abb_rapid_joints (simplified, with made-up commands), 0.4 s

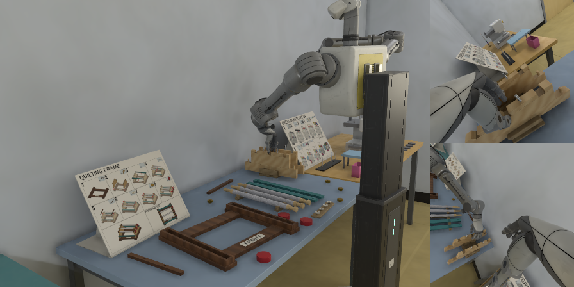R joints 34 104 -26 120 112 -52 -10, 533 -432 533, 0 0 -100, 77 64 0, 104, tips 9 -10 133, 25 112 135, 6 113 135, -11 113 131. L joints 59 -2 -64 53 69 -48 -27, 631 -211 154, 0 0 -100, -14 99 0, 32, tips 15 -26 134, 25 -75 136, 6 -74 136, -11 -76 131. Torso joints 932. Base. Camera -828 1671 739, 70 -68 -22, -70 -71 -3
T_ROB_R: MoveAbsJ [33.8,104.2,-26.2,119.9,111.8,-52.0,-9.5], v10, fine, tool0;
T_ROB_R: g_MoveTo 103.7;
T_ROB_R: Set_thumb [8.7,-10.1,133.0];
T_ROB_R: Set_index [24.9,112.3,134.9];
T_ROB_R: Set_middle [6.5,112.7,135.3];
T_ROB_R: Set_ring [-11.4,113.2,131.3];
T_ROB_L: MoveAbsJ [59.0,-1.5,-64.2,53.3,69.0,-47.9,-27.3], v10, fine, tool0;
T_ROB_L: g_MoveTo 31.8;
T_ROB_L: Set_thumb [14.6,-26.5,134.1];
T_ROB_L: Set_index [24.6,-74.6,135.7];
T_ROB_L: Set_middle [6.0,-74.3,135.6];
T_ROB_L: Set_ring [-11.2,-75.5,131.4];
Set_torso [932.1];
Set_base [0.0,0.0,0.0];

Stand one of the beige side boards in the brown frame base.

T_ROB_R: Set_thumb [8.8,-9.9,133.1];
T_ROB_R: Set_index [24.9,112.2,134.9];
T_ROB_R: Set_middle [6.5,112.7,135.4];
T_ROB_R: Set_ring [-11.4,113.0,131.4];
T_ROB_L: MoveAbsJ [61.4,-5.5,-70.8,40.9,81.0,-40.8,-36.3], v150, fine, tool0;
T_ROB_L: g_MoveTo 31.5;
T_ROB_L: Set_thumb [14.8,-26.4,134.1];
T_ROB_L: Set_middle [6.0,-74.2,135.6];
T_ROB_L: Set_ring [-11.2,-75.7,131.5];
Set_base [0.0,0.1,0.0];
